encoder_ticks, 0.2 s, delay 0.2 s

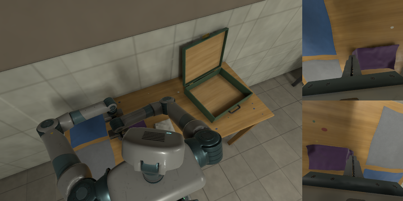R joints 57 5 -86 108 52 -96 97, 429 116 72, 8 9 -99, -3 100 9, 4. L joints 77 27 -102 101 81 -81 -102, 527 118 73, -13 8 -99, 2 -100 -8, 3. Torso joints 807. Base. Camera -27 19 1168, 51 -17 -84, -37 -93 -4
2692,2103,1065,3281,2643,957,3156,4,2920,2355,893,3199,2964,1121,883,3,807,0,0,2048

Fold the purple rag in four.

2679,2250,1117,3431,2650,1025,3131,4,2962,2227,885,3144,3005,1040,950,4,807,0,0,2048
